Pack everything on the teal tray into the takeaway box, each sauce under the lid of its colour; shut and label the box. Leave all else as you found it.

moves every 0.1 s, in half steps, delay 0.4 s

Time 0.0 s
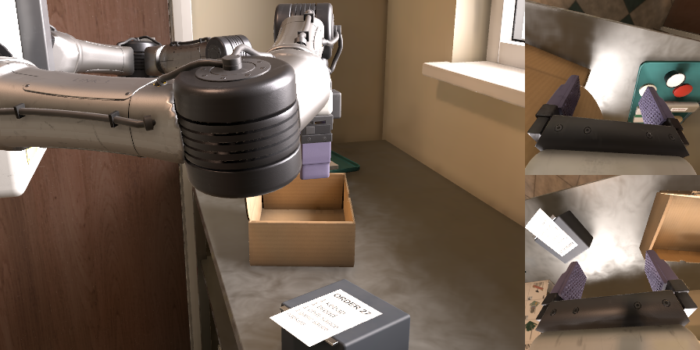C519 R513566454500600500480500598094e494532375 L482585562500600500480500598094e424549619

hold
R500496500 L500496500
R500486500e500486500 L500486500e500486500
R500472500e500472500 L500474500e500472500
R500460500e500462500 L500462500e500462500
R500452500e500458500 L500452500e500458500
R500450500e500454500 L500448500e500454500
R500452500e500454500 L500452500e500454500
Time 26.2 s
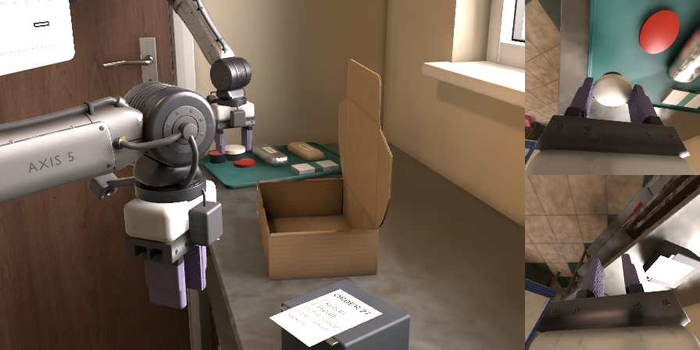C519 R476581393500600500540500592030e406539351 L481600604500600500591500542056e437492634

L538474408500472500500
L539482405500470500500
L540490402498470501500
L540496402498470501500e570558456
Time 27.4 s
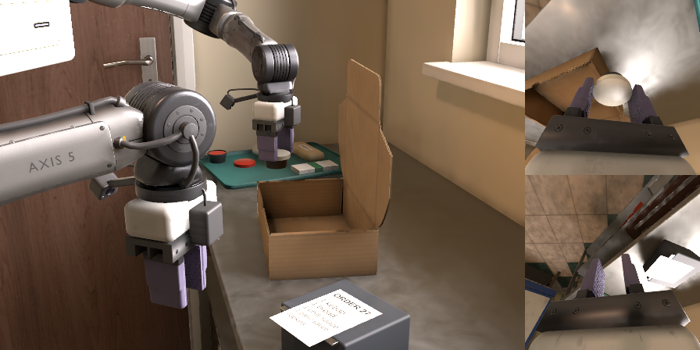C519 R476581392500600500540500592030e406539351 L505588541500600500546500589056e469520614

L538500403500470500500
L538498403500470500500
L540500402499472498500e541516404
L537506406499472498500e533512406
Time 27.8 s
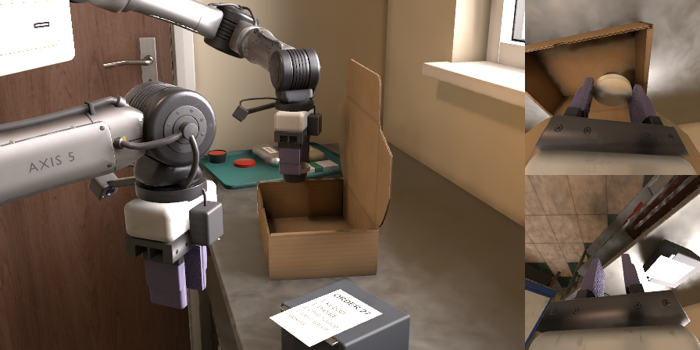C519 R476581392500600500540500592030e406539351 L514588520500600500525500597056e482530597

L531526423500476500500
L524548446500484500500
L514568473499492498500
L508576493
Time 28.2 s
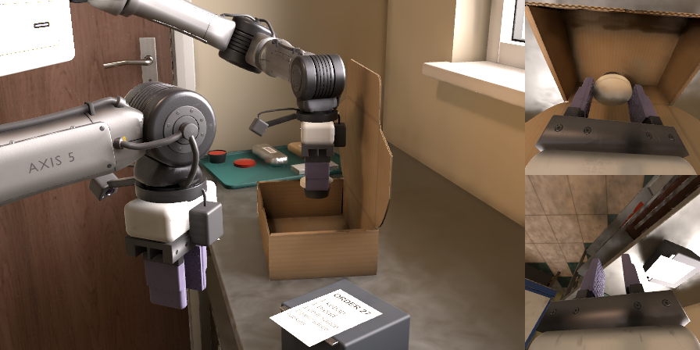C519 R476581392500600500540500592030e406539351 L522588498500600500502500600056e491536576

L504570502
L502558503
L501546502
L501534502
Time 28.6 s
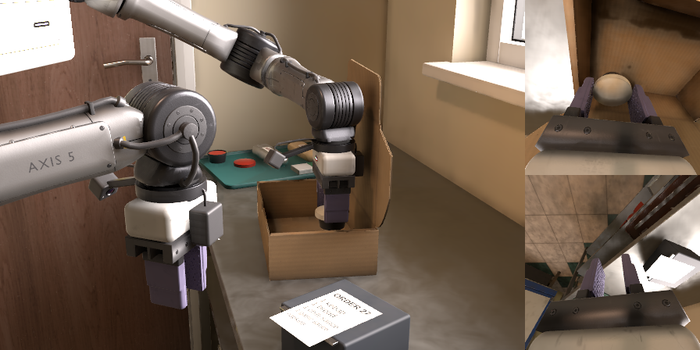C519 R476581392500600500540500592030e406539351 L527599488500600500491500600056e493541561

L500518500
hold
hold
hold
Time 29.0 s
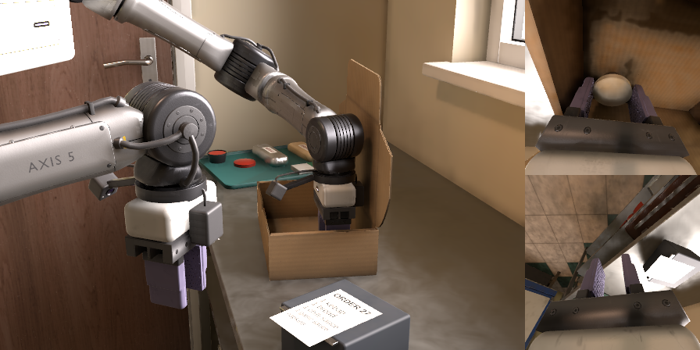C519 R476581392500600500540500592030e406539351 L527611488500600500492500600056e490546558

L499500503501500502510
L501500502501500502508
L500498500
hold
L500484500
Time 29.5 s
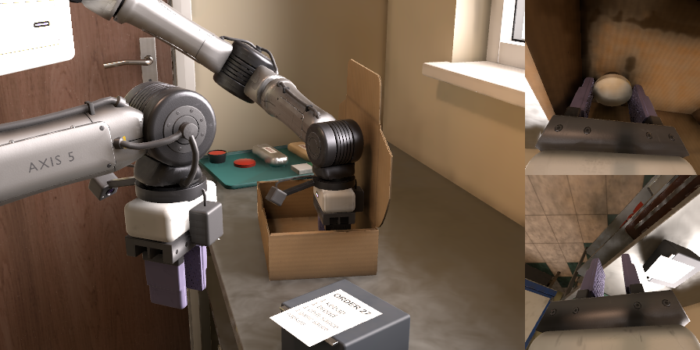C519 R476581392500600500540500592030e406539351 L527613488500600500492500600056e490547558

L500456500e513478513
L498426504500500500506e517466525
L493408511
L485424530500490500500
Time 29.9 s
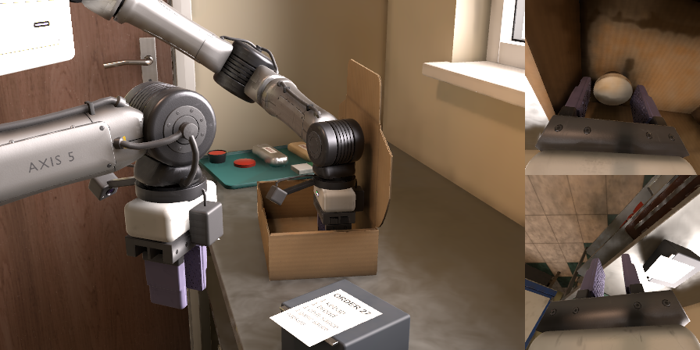C519 R476581392500600500540500592030e406539351 L527612488500600500492500600064e490547558

L476460558500476500500
L473488584500466500500
L471502596501462502500
L472506598501462502500
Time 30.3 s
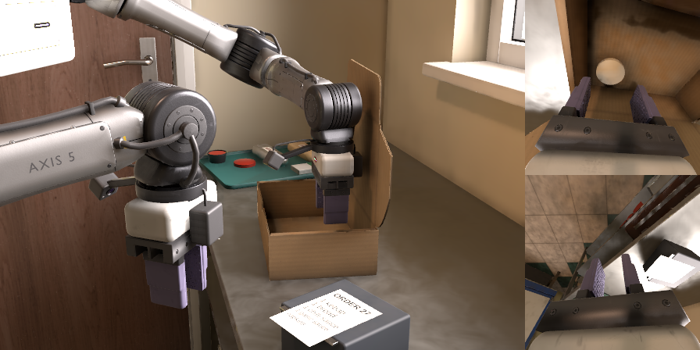C519 R476581392500600500540500592030e406539351 L526596490500600500491500600068e493541563

L471506596500462500500e457484588
L471506596500462500500e455478585
L472508598500464500500e451476582
L472508598498464501500
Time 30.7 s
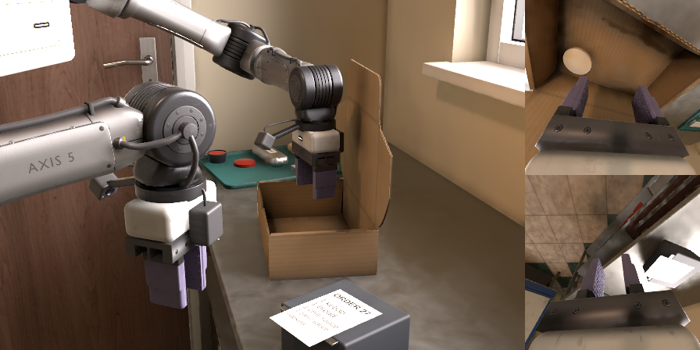C519 R476581393500600500540500592030e406539351 L520593508500600500466500594070e488539579

L472506598499464503500
L469504597501462502500
L471504596500462500500
L472506598500464500500
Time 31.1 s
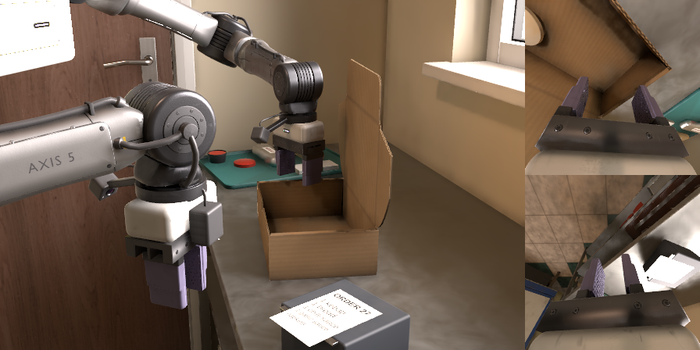C519 R476581392500600500540500592030e405539351 L514594530501600500441500581070e478535598

L472506598500464500500
L471506596500464500500
L469506597500462500500
L472506598500462500500
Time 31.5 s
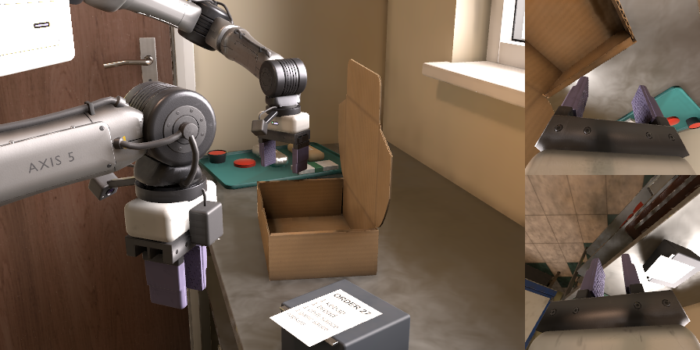C519 R476581392500600500540500592030e406539351 L508595551500600500420500560070e465527614

L472506598501464502500
L472506598501464502500
L471504596500464500500
L469504597500464500500
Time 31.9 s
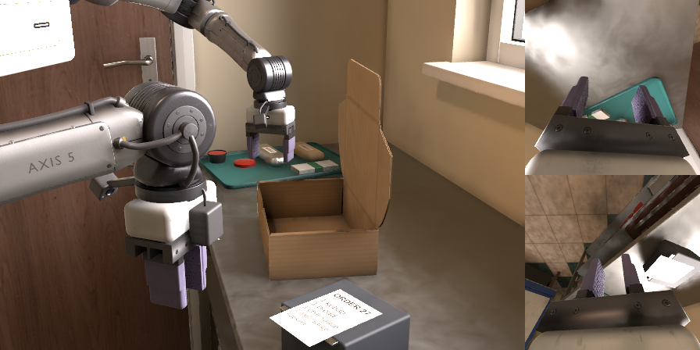C519 R476581392500600500540500592030e406539351 L501597573500600500406500535070e454515626

L469506597500462500500
L470506599500462500500
L472504598500464500500
L472506598500464500500
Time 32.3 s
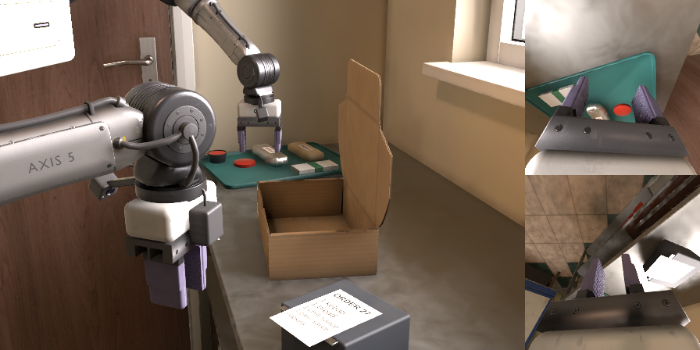C519 R476581392500600500540500592030e406539351 L495598594500600500400500508070e445502631

L472506598500462500500
L478504573500472500500
L490500534502488499500
L497500507
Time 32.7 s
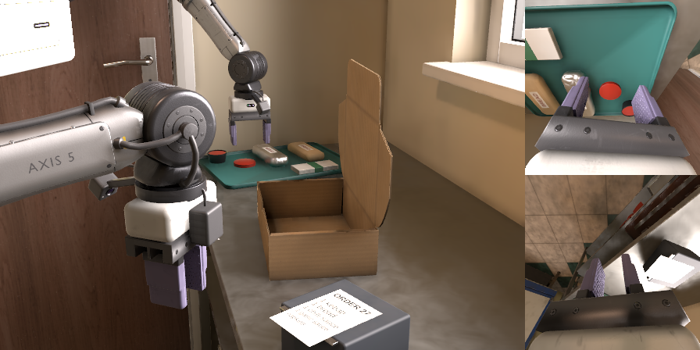C519 R476581392500600500540500592030e406539351 L489599616500600500402500479070e440491633

L499500498501500502500
hold
hold
L501530502
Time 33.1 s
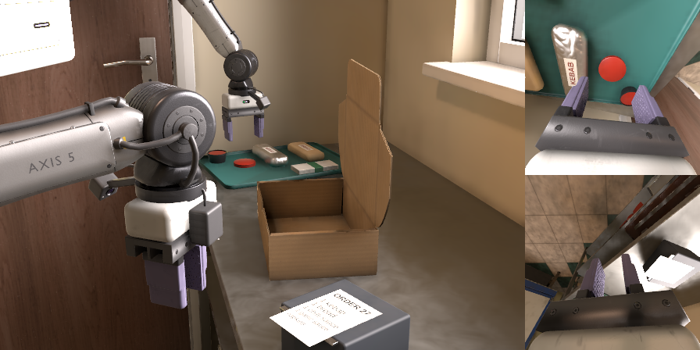C519 R476581393500600500540500592030e406539351 L485600629501600500407501463070e438487633

L501558502
L500566500
L501558502
L499546503
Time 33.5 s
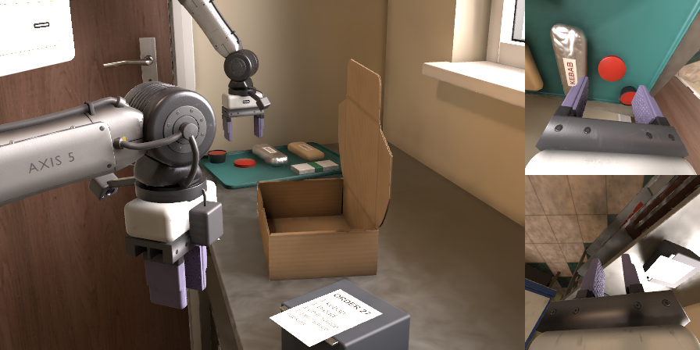C519 R476581392500600500540500592030e406539351 L485600629500600500407500463070e438487633

L498534501
L500518500
hold
hold
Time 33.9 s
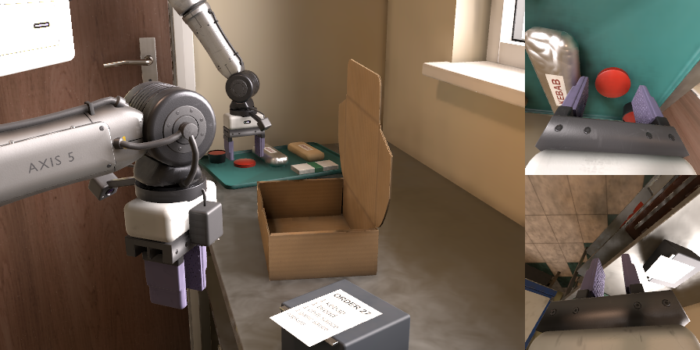C519 R476581392500600500540500592030e406539351 L486614629500600500407500463070e441498633

L500500500500500500460
L500500500500500500460
L500500500500500500460
hold
L500500500500500500460
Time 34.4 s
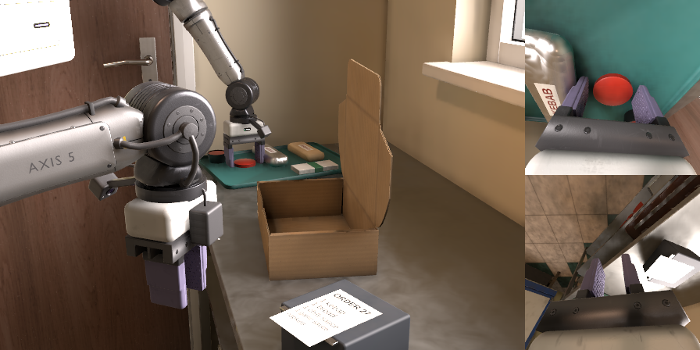C519 R476581392500600500540500592030e406539351 L485617629500600500407500463070e442502632

L500500500500500500460
L500494500500500500490
L495460503500500500490
L485428509500500500490
L459434524e467426508
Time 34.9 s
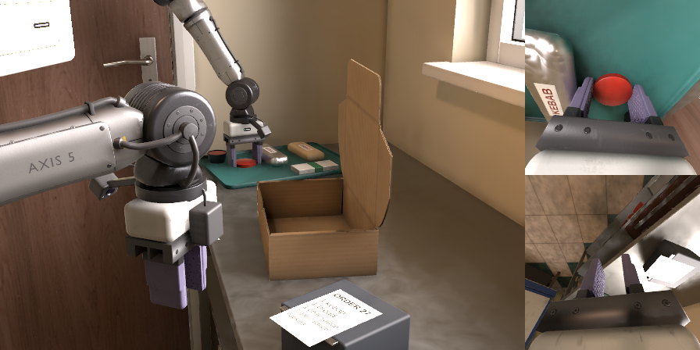C519 R476581392500600500540500592030e406539351 L485617629500600500407500463057e442502632

L432458538
L418474542
L421480542
L453488526
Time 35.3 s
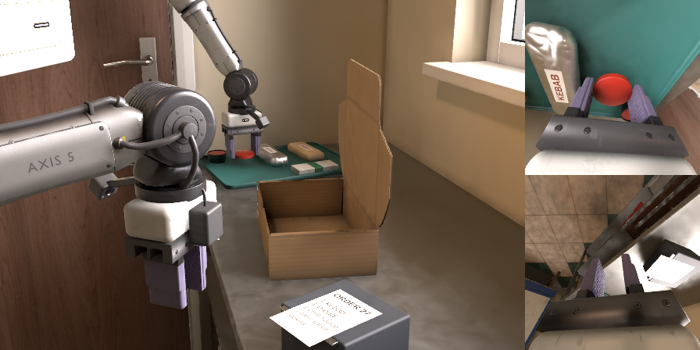C519 R476581392500600500540500592030e406539351 L484609630500600500407500463056e440494633

L485496509
hold
hold
L502514492512500505500
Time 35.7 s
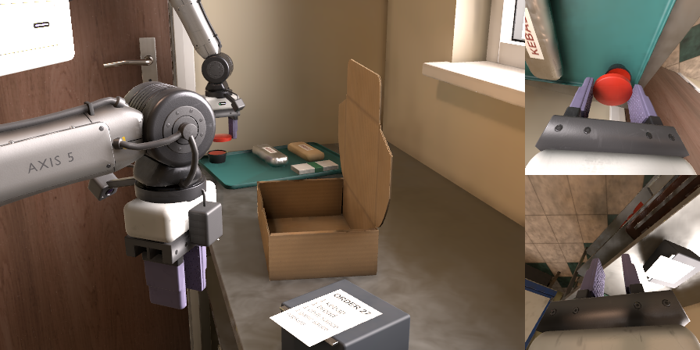C519 R476581392500600500540500592030e406539351 L468602639500600500407500463056e434482634

L507528484524500509500
L511534479528500511500
L509530483525500511500
L505524492515500505500
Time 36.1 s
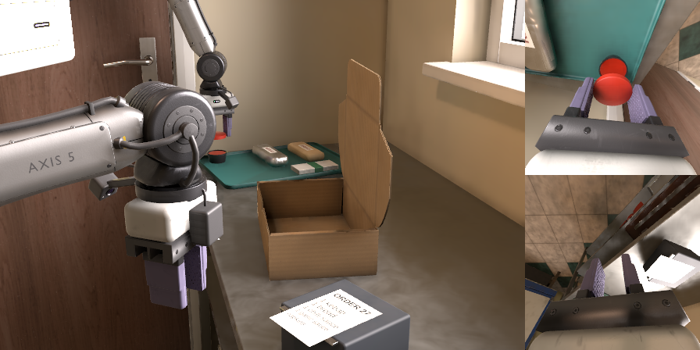C519 R476581392500600500540500592030e406539351 L466601640500600500407500463056e433481634

L504518500
L498510508502500499500
L494504513499500498500
L494502510488500495500
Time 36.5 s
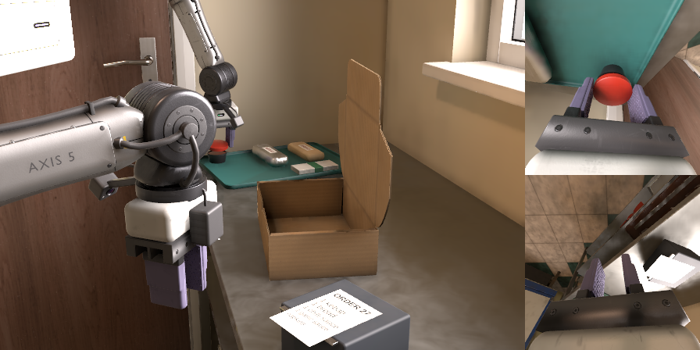C519 R476581392500600500540500592030e406539351 L467608637492598518407499464056e438488633

L498502504477500493500
L499502503473500490500
L499504503475500489500
L500510500484500493500
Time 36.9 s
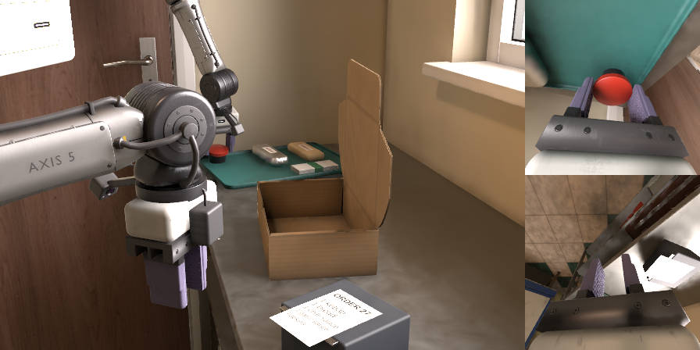C519 R476581392500600500540500592030e406539351 L467610638492598520407500464056e439490633

L502516499
L501518497
L501522497
L501522497
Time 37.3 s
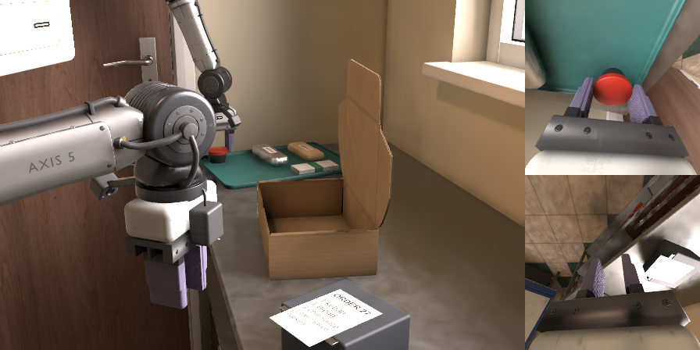C519 R476581392500600500540500592030e406539351 L467611639499600502407500464056e438489633

hold
hold
L501518497
L500498496
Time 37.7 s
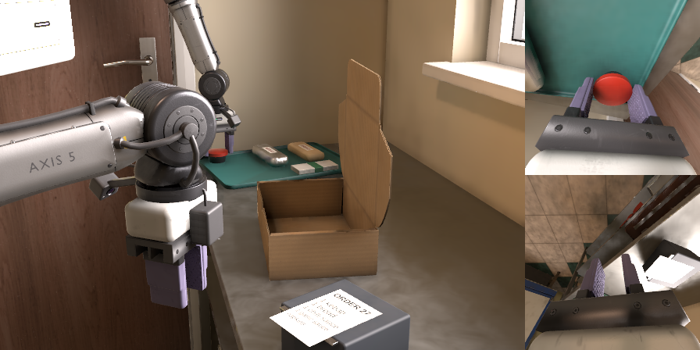C519 R476581393500600500540500592030e406539351 L467613639499600500407500463056e438490633

L500476496
L502454499
L501448502
L501468502
hold
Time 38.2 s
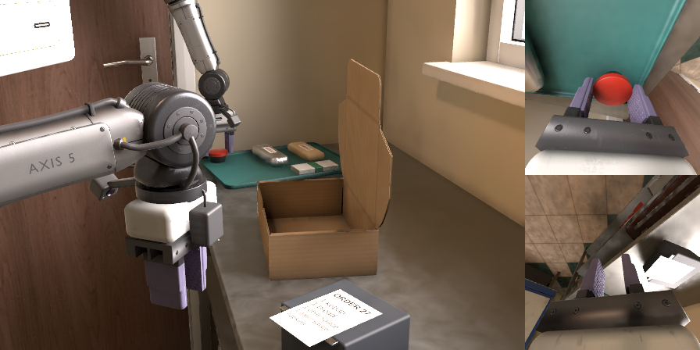C519 R476581392500600500540500592030e406539351 L467612638500600500407500464056e438490633

hold
hold
hold
L500498500
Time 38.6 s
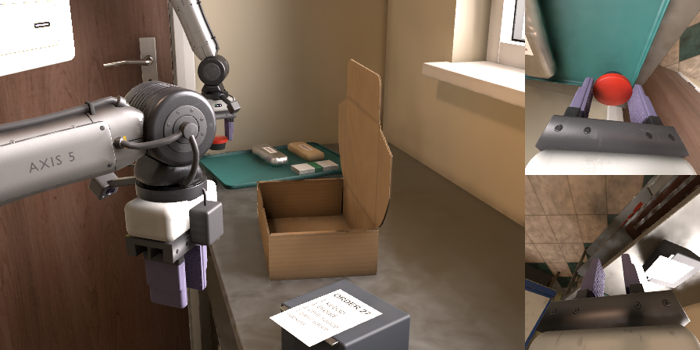C519 R476581393500600500540500592030e406539351 L467604639500600500407500463056e436482633

hold
L500500500
L501498495500502500500
L512484461500514500500
L524466423500528500500
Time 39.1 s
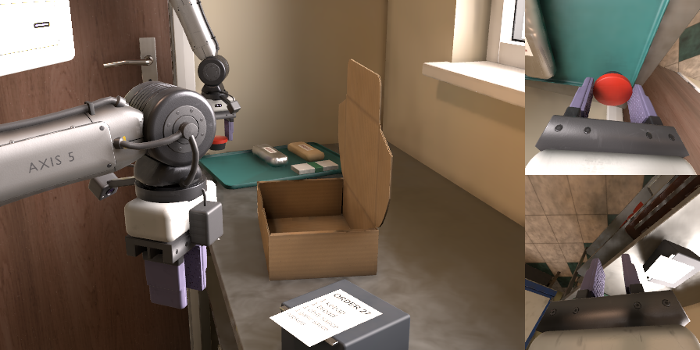C519 R476581392500600500540500592030e406539351 L467603638500600500407500463056e436482633

L530460405500532500500
L531462403499534498500
L529462404499534498500
L529464404498534501500
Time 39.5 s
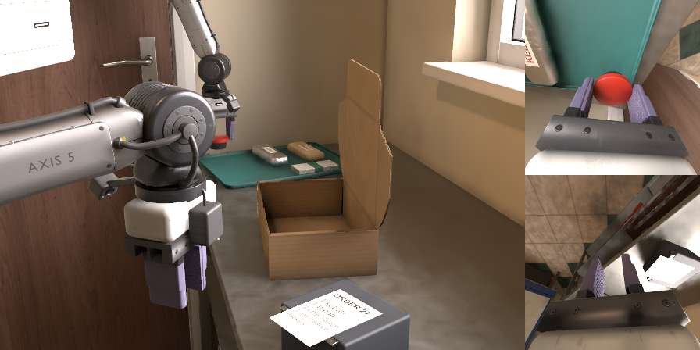C519 R476581393500600500540500592030e406539351 L469601632500600500404500471056e436481633

L531470400498534501500
L532478397500534500500
L532486397500536500500
L531494400500536500500
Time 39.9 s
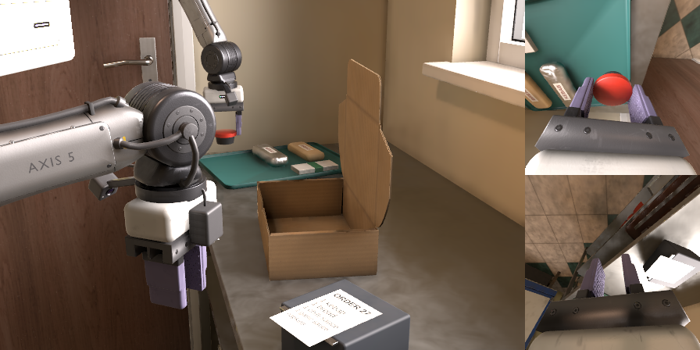C519 R476581392500600500540500592030e406539351 L475592611500600500400500496056e437477632

L533498399500536500500
L534498396500536500500
L534500396498536501500
L532502397500536500500
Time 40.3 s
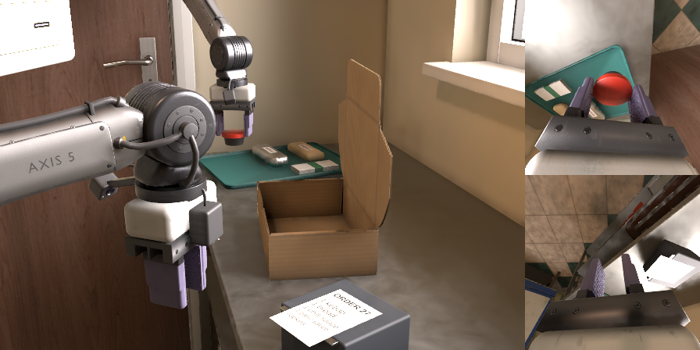C519 R476581392500600500540500592030e406539351 L482588589500600500403500523056e440485632

L532502397499536498500e552602455
L532500397499536498500
L535498398500536500500
L533500399500536500500
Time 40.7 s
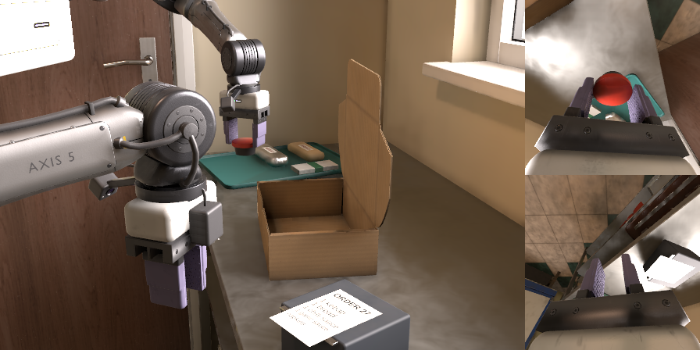C519 R476581392500600500540500592030e406539351 L489588566499600500413499549056e447507630

L532500397500536500500
L532500397500536500500
L534500396499536498500
L532500397499536498500
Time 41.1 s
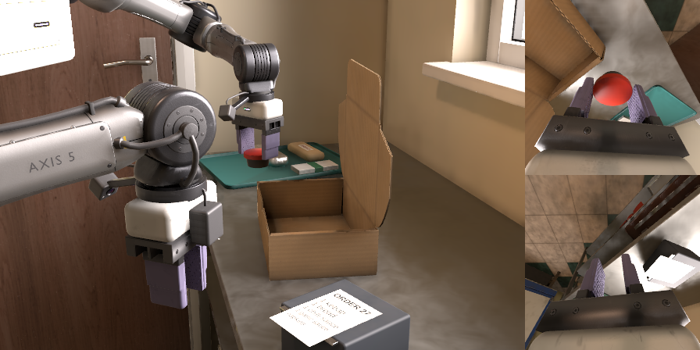C519 R476581392500600500540500592030e406539351 L496588543500600500430500571056e459528618

L532500397500536500500e558524405
L533500399500536500500
L535500398500536500500
L530504401500534500500
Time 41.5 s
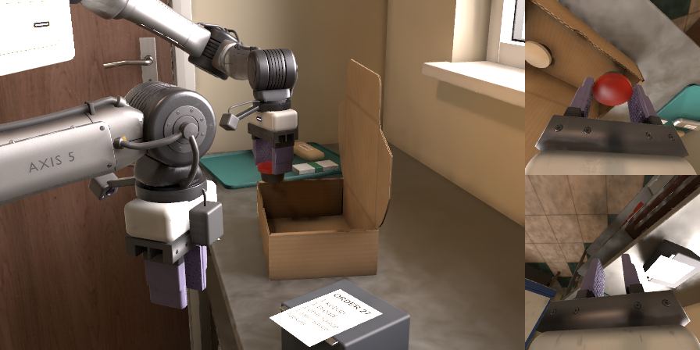C519 R476581392500600500540500592030e406539351 L503588520500600500453500588056e472542599

L522522420499528498500
L515544442499520498500
L503566470500512500500
L495576491
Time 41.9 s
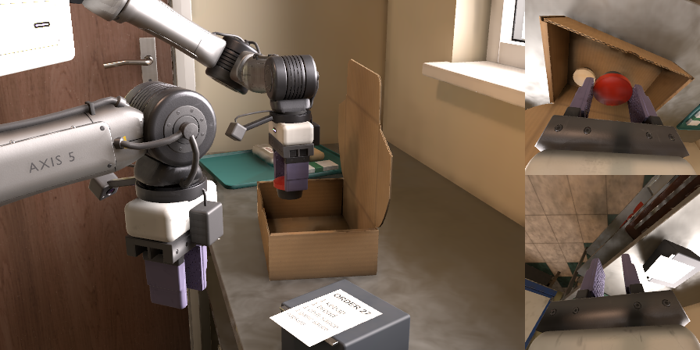C519 R476581392500600500540500592030e406539351 L511588498499600500479499598056e484547577

L493572500
L494562501
L498548501e492512498
L500534500
